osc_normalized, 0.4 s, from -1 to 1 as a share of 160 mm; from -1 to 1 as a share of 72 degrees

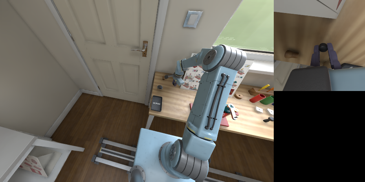R 620 3 44, 1 0 -100, -86 -51 -1, 19. Base. Camera 12 202 660, 58 14 -80, 23 -97 0

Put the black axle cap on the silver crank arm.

[-0.291, -0.354, 0.220, 0.000, 0.000, 0.000, 1.00, 0.000, 0.000, 0.000]
